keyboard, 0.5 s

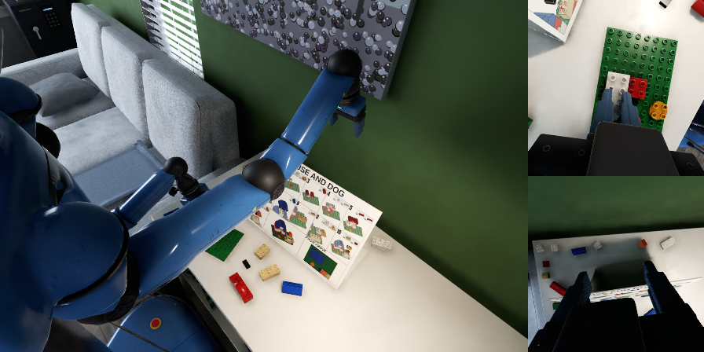R 233 553 736, 23 94 25, 73 0 -68, 73. L -198 914 682, 40 89 -21, -51 3 -86, 13. Base. Camera 978, 0 72 70, 100 0 0

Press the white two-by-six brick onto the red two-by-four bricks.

L> d2 r12 x1
